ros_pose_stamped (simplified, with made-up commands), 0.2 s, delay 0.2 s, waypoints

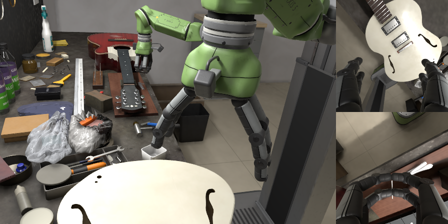R 484 -469 58, 0 0 -100, 45 90 0, 0, tips 18 -7 131, 18 6 131, -18 7 130, -18 -6 129. L 537 484 267, 0 0 -100, 79 -61 0, 126, tips 18 74 147, 18 -74 147, -18 -74 147, -18 74 147. Camera 684 794 486, -23 -87 -44, -97 22 6
right_pose: {position: {x: 0.4837, y: -0.4686, z: 0.0584}, orientation: {x: -0.229, y: -0.973, z: 0.000, w: 0.000}}
right_gripper: {position: 0.0000}
right_thumb: {thumb_x: 0.0184, thumb_y: -0.0074, thumb_z: 0.1306}
right_index: {index_x: 0.0184, index_y: 0.0056, index_z: 0.1308}
right_middle: {middle_x: -0.0184, middle_y: 0.0065, middle_z: 0.1296}
right_ring: {ring_x: -0.0184, ring_y: -0.0063, ring_z: 0.1293}
left_pose: {position: {x: 0.5368, y: 0.4840, z: 0.2675}, orientation: {x: -0.897, y: -0.441, z: 0.000, w: 0.000}}
left_gripper: {position: 0.1261}
left_thumb: {thumb_x: 0.0184, thumb_y: 0.0740, thumb_z: 0.1466}
left_index: {index_x: 0.0184, index_y: -0.0741, index_z: 0.1465}
left_middle: {middle_x: -0.0184, middle_y: -0.0741, middle_z: 0.1465}
left_ring: {ring_x: -0.0184, ring_y: 0.0741, ring_z: 0.1465}

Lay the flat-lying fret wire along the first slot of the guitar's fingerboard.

right_pose: {position: {x: 0.4880, y: -0.4590, z: 0.0840}, orientation: {x: -0.229, y: -0.973, z: -0.002, w: -0.002}}
right_gripper: {position: 0.0005}
right_thumb: {thumb_x: 0.0184, thumb_y: -0.0058, thumb_z: 0.1301}
right_index: {index_x: 0.0184, index_y: 0.0035, index_z: 0.1299}
right_middle: {middle_x: -0.0184, middle_y: 0.0064, middle_z: 0.1293}
right_ring: {ring_x: -0.0184, ring_y: -0.0052, ring_z: 0.1293}
left_pose: {position: {x: 0.5374, y: 0.4845, z: 0.2673}, orientation: {x: -0.897, y: -0.441, z: 0.000, w: 0.000}}
